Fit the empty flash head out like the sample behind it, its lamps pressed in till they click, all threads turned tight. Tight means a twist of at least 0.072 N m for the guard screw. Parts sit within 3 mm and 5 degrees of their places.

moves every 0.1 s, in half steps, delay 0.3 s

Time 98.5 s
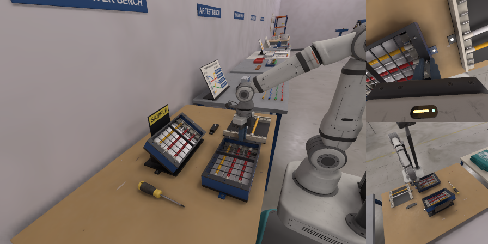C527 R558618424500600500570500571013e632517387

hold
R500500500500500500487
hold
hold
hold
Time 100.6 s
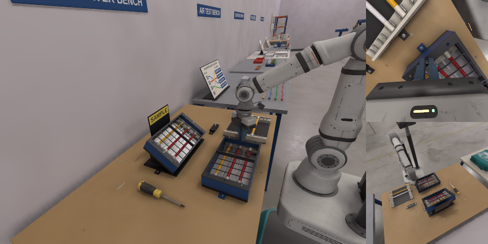C527 R558619424499600500529500404008e632517387

R502500499499604498500
R500500500502604499500
R500500500502604499500
R500502500500604500500
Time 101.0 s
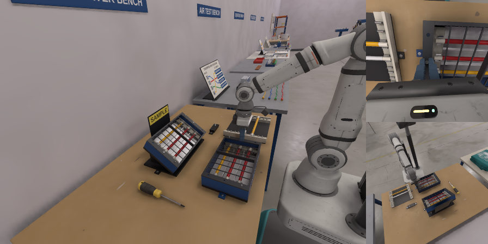C527 R558619424500600500453500412008e632517387

R500500500500604500500
R500500500501604497500
R501500502501604497500
R501500502501604497500
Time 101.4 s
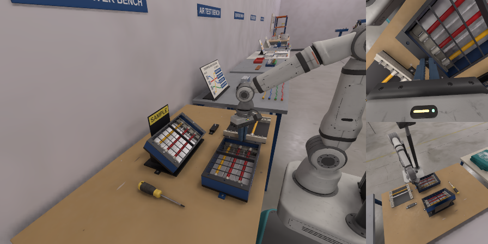C527 R558619424499600500405499470008e632517387

R501500502501606497500
R500502500502606499500
R500502500502604499500
R502500499501604497500
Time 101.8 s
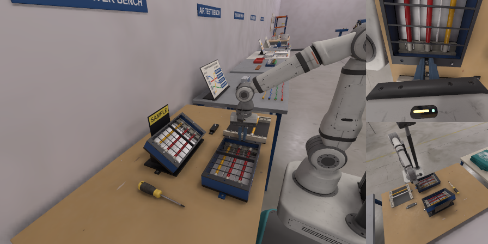C527 R558619424500600500411500546008e632517387

R502500499499604498500
R503500501499604498500
R502500499501582497500
R502500499501540497500
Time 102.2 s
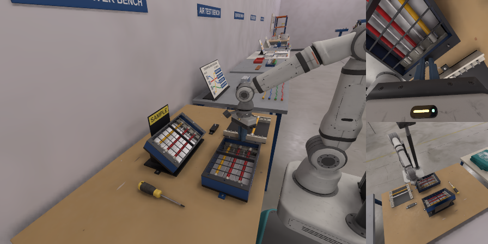C527 R558619424500600500469499595008e632517387

hold
hold
R502502499500500500514
hold
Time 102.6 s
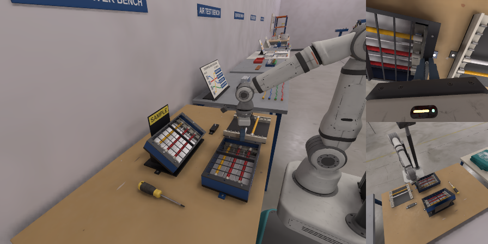C527 R558619424500600500525500597008e632517387

hold
hold
hold
hold
hold
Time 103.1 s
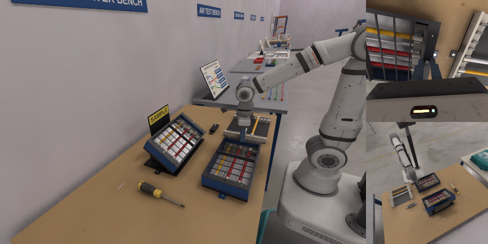C527 R558619424500600501525499597020e632517387

hold
R499470503500498500500
R497442508498492501500
R491450524498470501500
R484476541500448500500
R479494550500440500500
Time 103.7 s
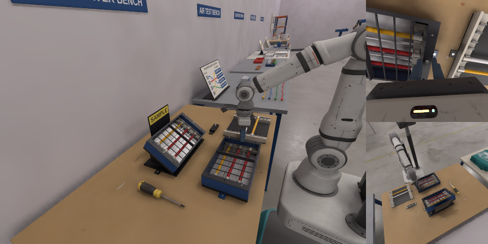C527 R558616424500600500525500597022e633517387

R479500550500438500500
R479504550500438500500
R481506549498438501500
R483504548499436503500
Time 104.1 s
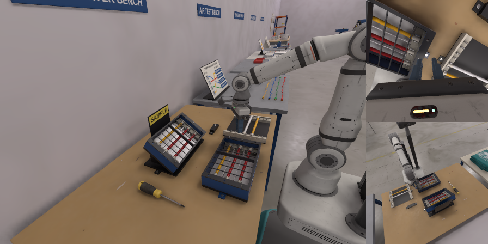C527 R555609432500600500492500600022e631517388

R482502551501436502500
R480504551501438502500
R481504549500438500500
R481504549500438500500
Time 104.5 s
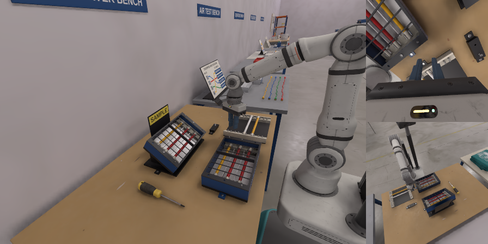C527 R551610442500600499448500585022e623518393

R481504549501438502500
R481504549501438502500
R481502549500436500500
R481504549500436500500
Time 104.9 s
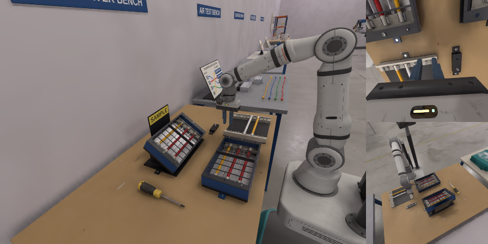C527 R547611453500600500415500552022e615519400

R481504549498438501500
R483504548499438503500
R482504551501438502500
R481504549501436502500
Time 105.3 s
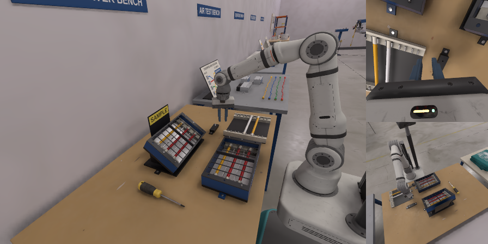C527 R543612464500600500400500507022e609521406

R481504549500438500500
R484512545500442500500
R486524540500448500500
R490534525501468502500
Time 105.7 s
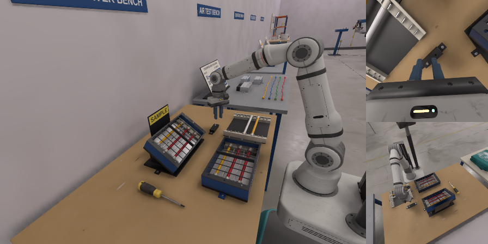C527 R539613475500600500408500460022e603524414

R495538509
R500524500500498500500
R502508499
hold
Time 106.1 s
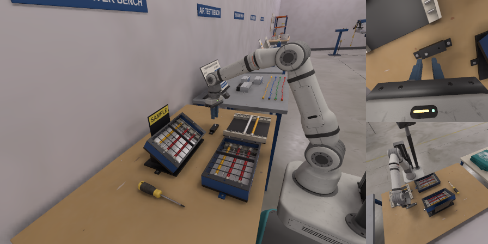C527 R536618484500600500428500431022e598528421

hold
R504516498
R507530497
R505532497
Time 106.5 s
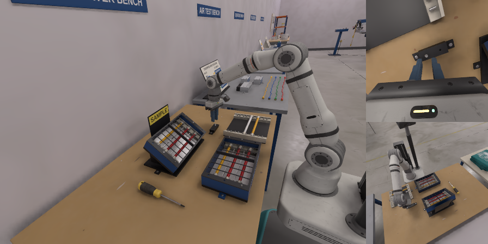C527 R536621484500600500429500430022e597529421

R502526499
R502514499
R502504499
hold
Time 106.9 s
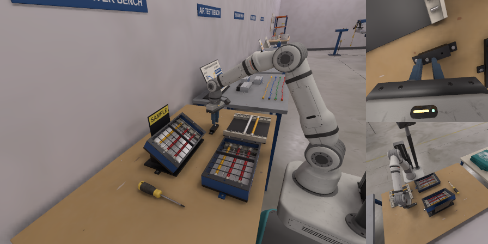C527 R537626483500600500429500430022e596529422

R500500500501500502478
hold
R500498500
hold
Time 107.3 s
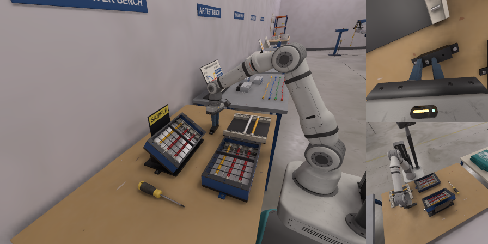C527 R537628483500600500429500430022e596530423

hold
hold
hold
hold
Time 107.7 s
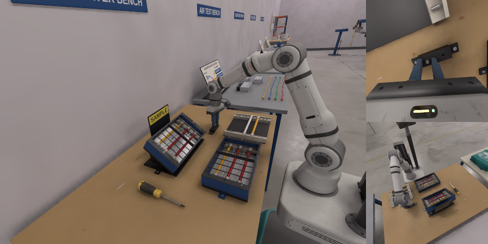C527 R537628483499600500429500430022e596530422

hold
hold
R499466498
R499434494500494500500
R498428472500474500500
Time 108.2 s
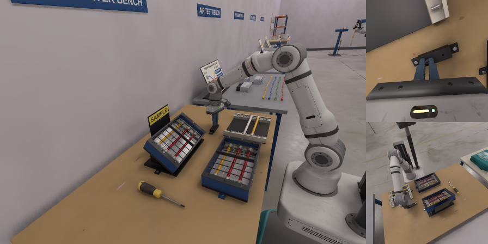C527 R537628483499600500429500430008e596530422

R497442451500454500500
R494464436500442500500
R494482432500436500500
R494492432499436498500
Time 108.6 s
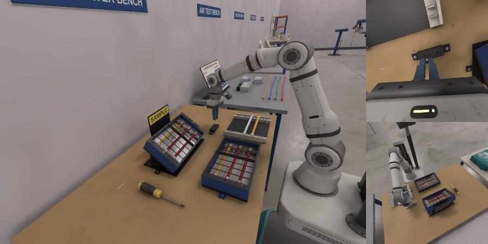C527 R537615479499600500438500421008e599527418

R494490432498436501500
R494488432498436501500
R496490431500434500500
R494490432500434500500
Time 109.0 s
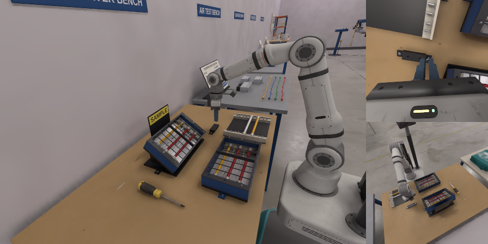C527 R535611464500600501482501402008e604523410

R494490432498436501500
R494490432498436501500
R494490432498436501500
R494490432498434501500
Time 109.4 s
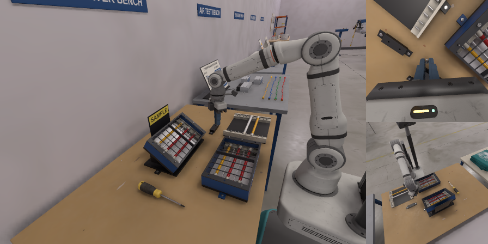C527 R534609449500600501531501405008e608521402

R494492432500434500500
R496494431500436500500
R494494432497436499500
R494496432497436499500
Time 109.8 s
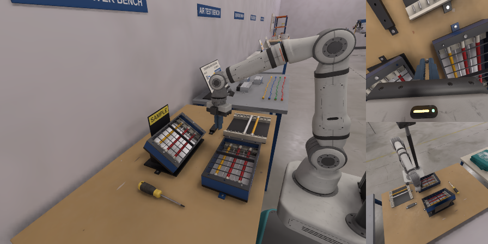C527 R532607434500600501572501431008e612519397

R494496432498436501500
R494496432498434501500
R494498432498434501500
R494502432500436500500
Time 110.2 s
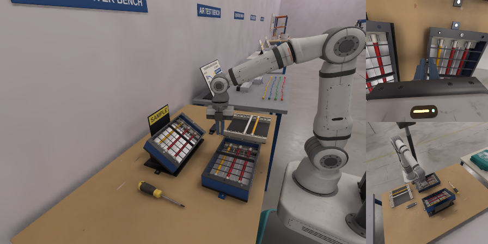C527 R531606419500600500596500473008e615519393

R494500432500436500500
R494500432498436501500
R495502434497436499500
R495502434497436499500
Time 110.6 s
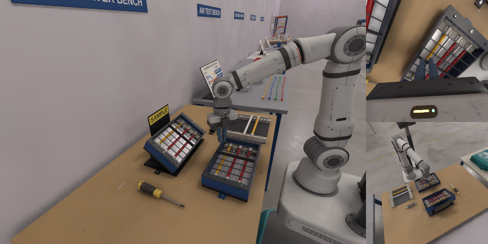C527 R530606404500600501597500523008e617518390

R492500433498436501500
R494500432498436501500
R494502432498434501500
R494502432498434501500
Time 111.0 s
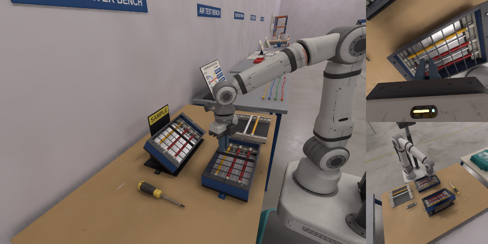C527 R528606389500600501575499566008e616518388

R494502432497436499500
R493504435499440498500
R494512441500444500500
R498528463498464501500
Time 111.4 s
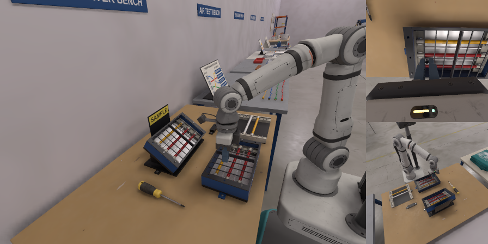C527 R527606374500600501534500594008e615519386

R499536485498484501500
R498526496
hold
hold
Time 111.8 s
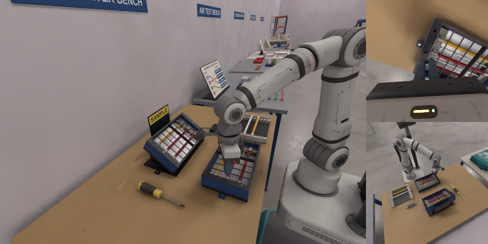C527 R526611364500600500501500600008e611519384

hold
R493508499
R486518498
R487520500
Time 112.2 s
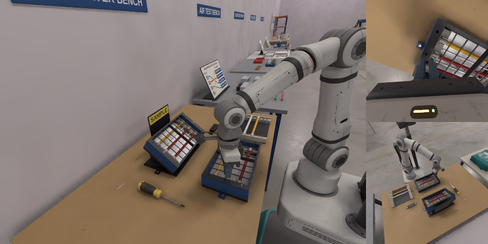C527 R525613363500600500500500600008e609520383

R494514501
R500506500
hold
hold
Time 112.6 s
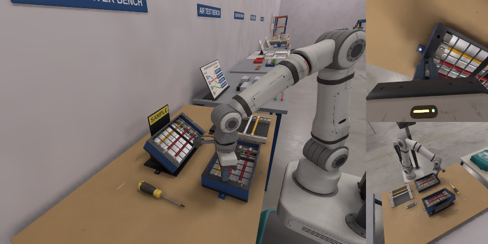C527 R523616363500600500500500600008e606520383

R500506500
R500510500
R500508500
hold
hold
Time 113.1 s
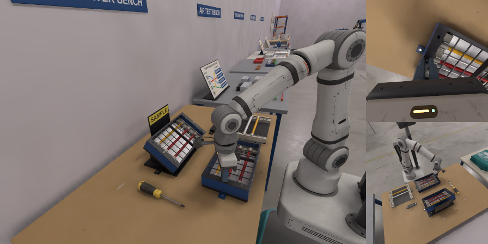C527 R523617363500600500500500600008e606520382

R500504500500546500500
R500504500502592499500
R500504500502610499500
R500504500502612499500
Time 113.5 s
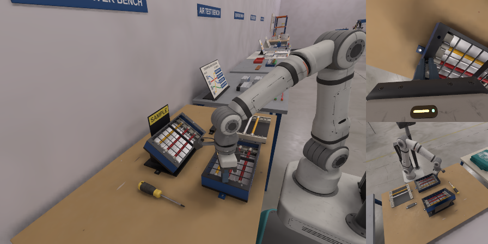C527 R523618363500600500500500600008e606520382

R500504500502612499500
R501504502502612499500
R501504502502612499500
R501504502502612499500
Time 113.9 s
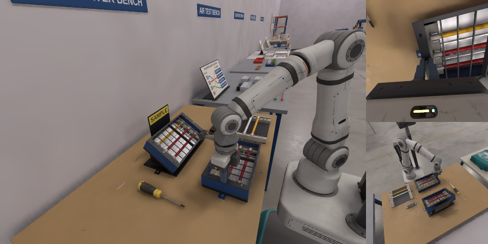C527 R523618363500600500568500573008e606521382

R501504502504612498500
R503504501504610498500
R503504501502610499500
R503504501502612499500
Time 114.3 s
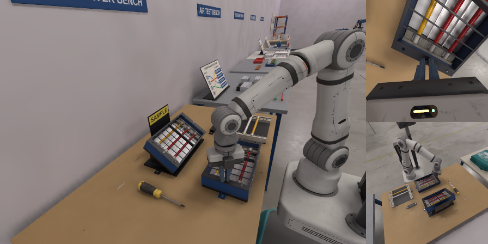C527 R523618363500600499600500499008e606520382

R503504501502612499500
R503504501502612499500
R503504501502612499500
R504504500502612499500
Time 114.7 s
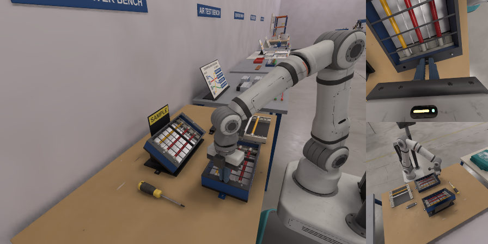C527 R523618363499600500567500425008e606521382

R504504500502612499500
R504504500501612497500
R504504500501612497500
R504504498502612499500
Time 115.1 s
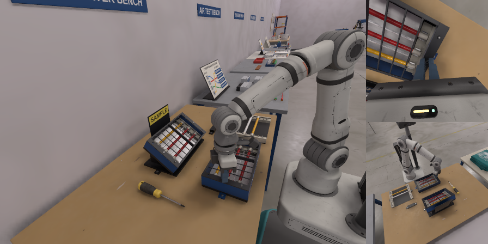C527 R523618363499600500490500401008e606520382

R504504498502612499500
R504504498502612499500
R504504498500612500500
R502504499500612500500
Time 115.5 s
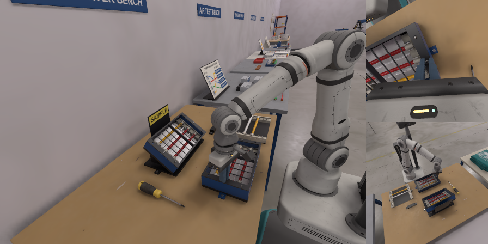C527 R523618363499600500419500441008e606521382

R502504499501612497500
R502504499502612499500
R502504499502612499500
R502502499502604499500
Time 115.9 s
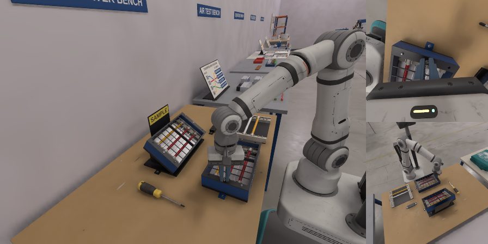C527 R523618363499600500402499520008e606520382

R502502499500566500500
R502502499500524500500
hold
hold
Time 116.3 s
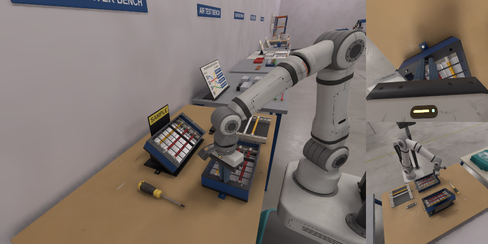C527 R523618363500600500447500585008e605521382

R500502500500500500510
R500502500500500500505
hold
hold
R502500499500476500500
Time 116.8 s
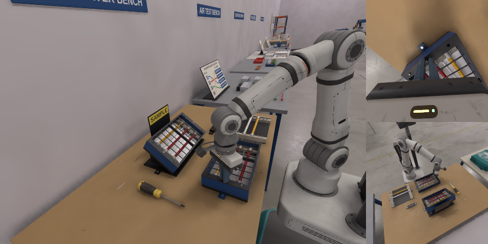C527 R523618363500600500456500590008e606521382

R502500499500432500500
R500500500498402501500
R500500500497394499500
R500500500497392499500
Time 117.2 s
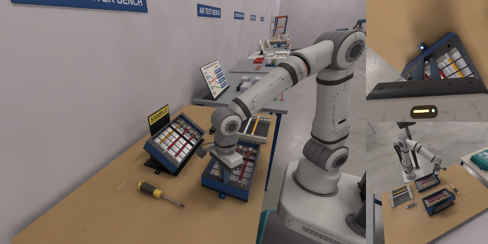C527 R523618363500600500450500587013e606521382

R500500500498392501500
R500500500498392501500
R500498500500392500500
R500500500499392498500
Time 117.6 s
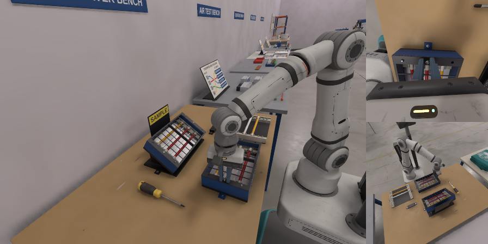C527 R523618363500600500404500528013e605521382

R500500500497392499500
R500500500498392501500
R500500500498392501500
R500500500499392498500
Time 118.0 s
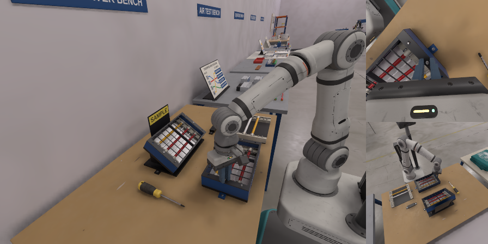C527 R523618363500600500414500449013e605521382

R500500500499392498500
R500500500498390501500
R500498500498392501500
R500500500498392501500
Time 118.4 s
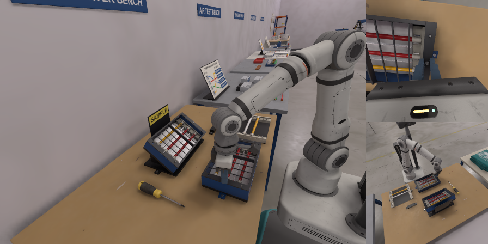C527 R523618363500600500478500402013e605521382

R500500500497392499500
R500500500497392499500
R500500500498392501500
R500500500500392500500
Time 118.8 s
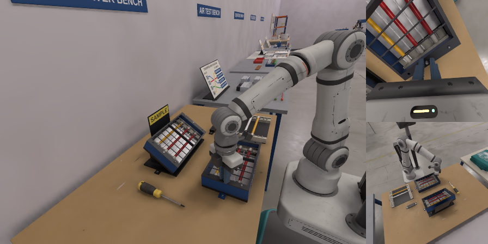C527 R523618363500600500556500417013e606521382

R500498500500392500500
R500500500498392501500
R500500500498392501500
R500500500498392501500
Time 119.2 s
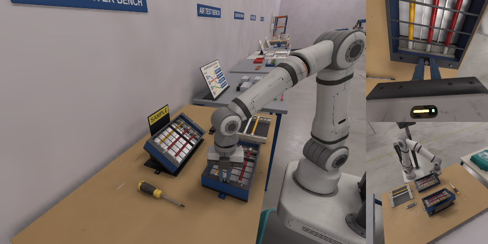C527 R523618363500600500599500484013e605521382

R500500500497390499500
R501500502497392499500
R500500500498392501500
R500502500498408501500
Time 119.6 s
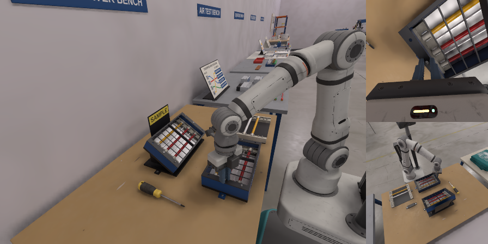C527 R523618363500600500579500561013e605521382

R500504500500436500500
R498504501500464500500
R498506501500486500500
hold
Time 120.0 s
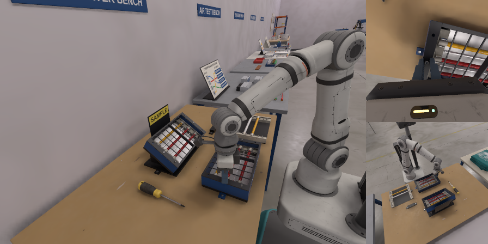C527 R523619363500600500514500599013e605521382

hold
R500502500
R500498500500500500487
hold
hold
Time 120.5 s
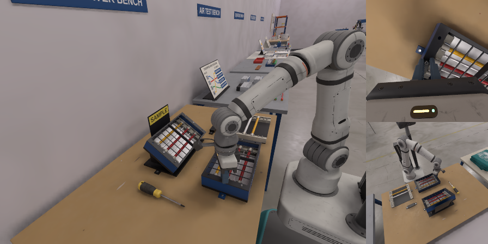C527 R523619363500600500498500600013e605521382

R501498502
R501498502500510500500
R501498502502548499500
R501498502502588499500
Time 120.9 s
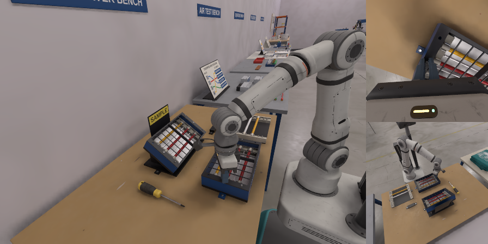C527 R523618363500600500498500600008e605521382

R501498502502608499500
R501498502502612499500
R501498502502612499500
R501498502502612499500
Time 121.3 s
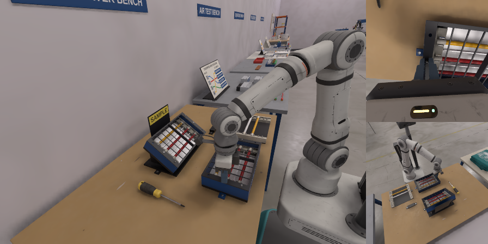C527 R523618363500600500541500591008e605521382

R501498502503612501500
R501498502504612500500
R501498502504612498500
R501498502502612499500
